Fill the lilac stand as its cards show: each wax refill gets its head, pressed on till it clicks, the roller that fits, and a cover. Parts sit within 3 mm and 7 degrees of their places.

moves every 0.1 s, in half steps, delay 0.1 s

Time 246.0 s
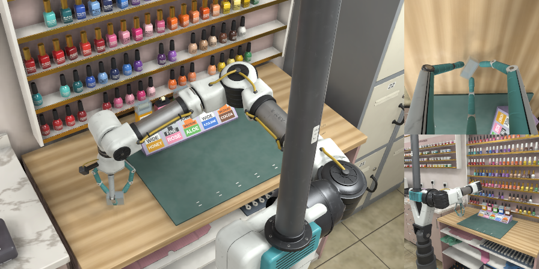C542 R445789495499600507491493599038t500475700i522513700m478513700e533693511

Rt500517494i478487491m522487491
Rt500532487i461477481m539477481
R500496498t500541482i456472475m543472475e496494498
R500482498t500542481i474472483m527473483
R502464500t500537484i479472485m522472485
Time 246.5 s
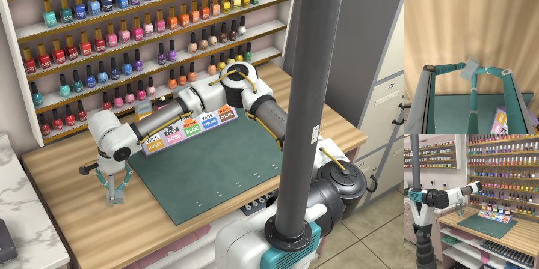C542 R445788495499600507491493599018t500478698i503511694m496511694e532692511

R514438520500494500500t500536485i482471486m519472486
R529416545500490500500t500535486i483472487m517472487
R548402580500484498500i484472488m516472488
R559398603498480498500t500538485i483471487m517472487e581452529
R568402618498476498500t500539484i483470487m517471487
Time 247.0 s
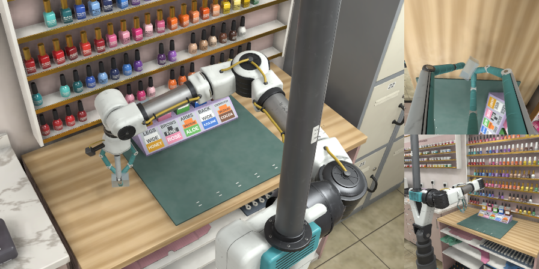C542 R452772507499600507482493598017t500476698i504509694m495509694e543684515

R571408626498476498500
R571416630498474498500i485470487m516471487
R570420636498474498500i487470487m515471487e569480515
R568426640498474498500i489470488m513471488
R565430644498474498500
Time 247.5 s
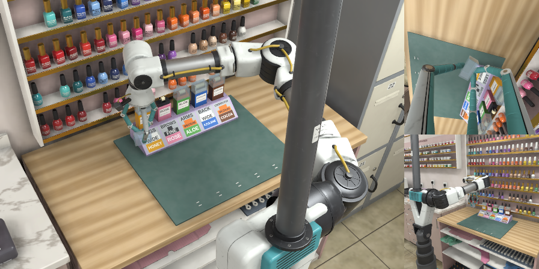C542 R467754536498600504464495593017t500475698i504508695m495508695e559678520

R561440645498474498500t500541483i489469488m512470488
R552450650498474500500
R541468647500478500500t500543482i489468487m512469487e472506495
R524486633500482500500
R507502599502486498500t500544481m513469487
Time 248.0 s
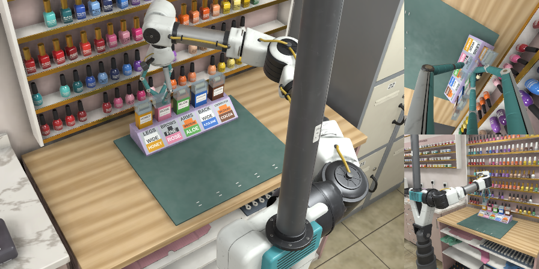C542 R477745567498600501449498586016t500474698i504507695m495507695e558679519

R495510564
R493508531
hold
hold
hold
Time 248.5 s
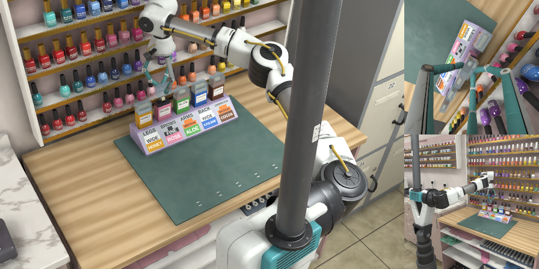C542 R476747576499600502446498584016t500474698i504507695m495507695e550681518

hold
R500500498502500500500
R498502500502498502500
R498506502504496502500
R496508502
R496510500502496502500
R498512498502498502500
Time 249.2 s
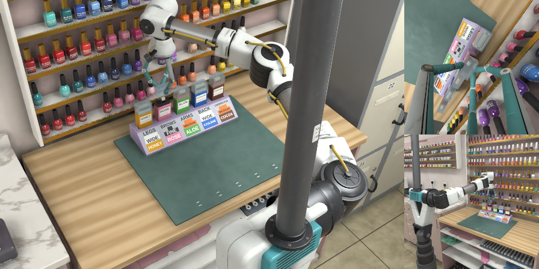C542 R476749577498600504444496583016t500474698i504507695m495507695e551682518

R500512498
R500512498
R500512496i489469488m512469488
R500512496
R500512496
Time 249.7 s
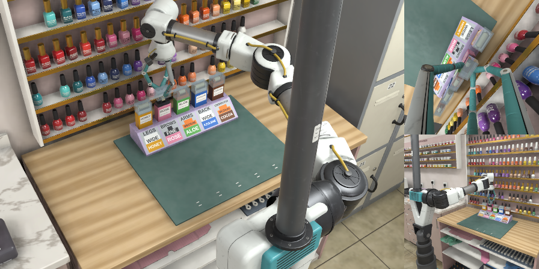C542 R475752577497600504444495582016t500474698i505507695m495507695e553684519

R500512496t500545480
R500512496
R500510496
R500510496
R500510496
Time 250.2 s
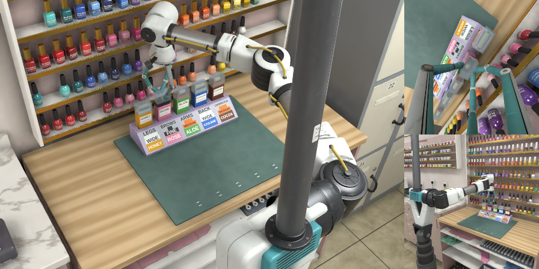C542 R475755577497600504444495583016t500474697i505507695m495507695e553686519

R500512496
R500512498
R500514498
R498512498
R498508496
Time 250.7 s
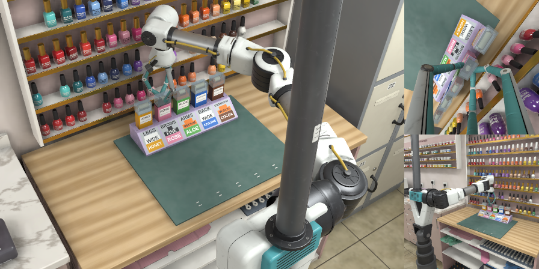C542 R475758577497600504444495583016t500474697i505507695m495507695e553687520

hold
hold
R500498498
hold
hold
hold
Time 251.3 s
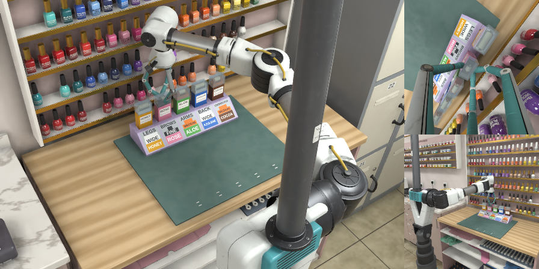C542 R475758577497600504444495583016t500474697i505507695m495507695e553687519

R500498496
hold
Rt500531489i490482493m510482493
Rt500507498i498495499m502495499
Rt500499500i501500500m499500500
Rt500499500i501500500m499500500
Rt500499500i502501500m498501500
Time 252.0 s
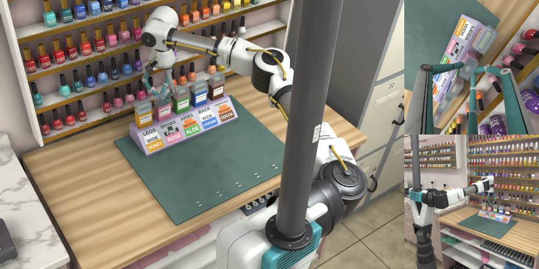C542 R475758577497600504444495583020t500471697i505508695m494508695e553687520

Rt500499500i502501500m498501500
Rt500493500i512505501m489505501
Rt500490502i518507503m483507503
Rt500493502i516505503m484505503
Rt500499501i510503502m490503502
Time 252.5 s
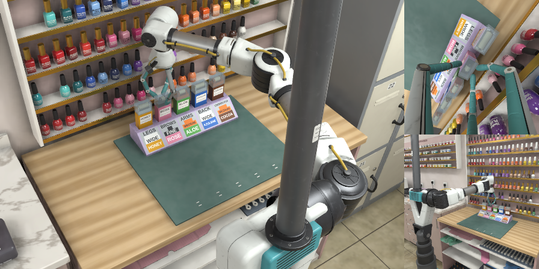C542 R475758577497600504444495583046t500462699i521515698m480514698e553687520

R500492496t500503500m495501501
R500478496t500504500i502501501
R503458494500496500500t500504501
R511426489500488500500t500503500
R530402479500472498500t500496500i505502500m494503500
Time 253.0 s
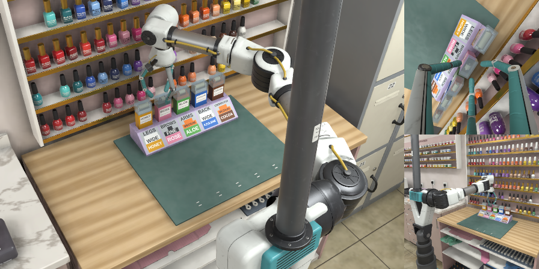C542 R476754577496600504443495582052t500466700i527517699m473516699e554685519

R564390465500444496500t500490500i510505500m489506500e572450508
R596394448499416494500t500485500i514508500m486508500
R617412438499398494500t500484500i515509500m485508500
R622436435497392494500t500484500i515509500m485508500e632484508
R613466440497398494500t500484500i515508500m485508500e620494503
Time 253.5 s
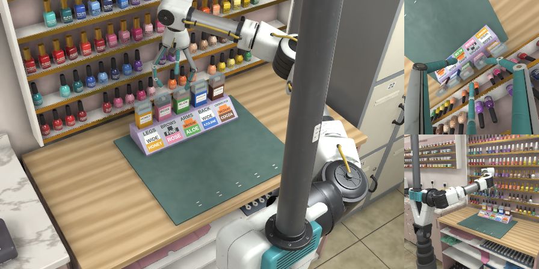C542 R492734569497600503410496543092t500447700i545526700m455526699e577676522

R594492446497412494500t500484500i515508500m486509500
R565514461496440496500t500484500i515508500m486509500
R535524476496466498500t500484500i514508500m486509500
R515520488498486498500t500484500i514508500m485508500
R505510494t500484500i514508500m485508500
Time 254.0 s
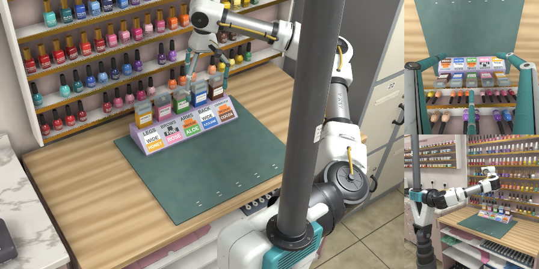C542 R508734560499600500400499494148t500419700i569540700m431540700e591678522

R500502496t500487500i512507500m489506500
hold
Ri502501500
hold
hold
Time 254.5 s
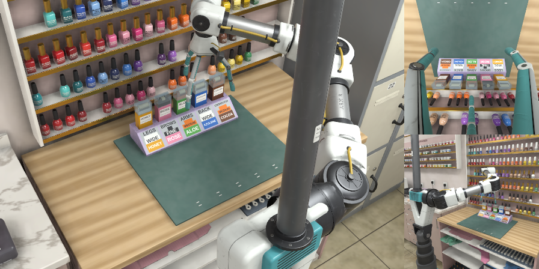C542 R509735560500600500400500494175t500403700i584548700m417548700e592678522

hold
hold
hold
hold
hold
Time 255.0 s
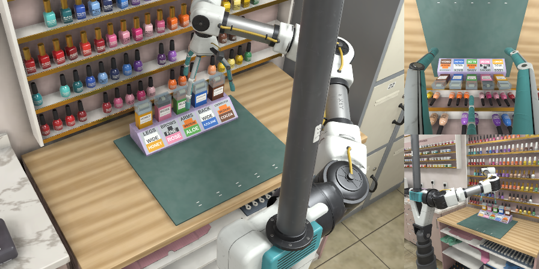C542 R509735560500600500400500494175t500403700i584548700m417548700e591678522

done
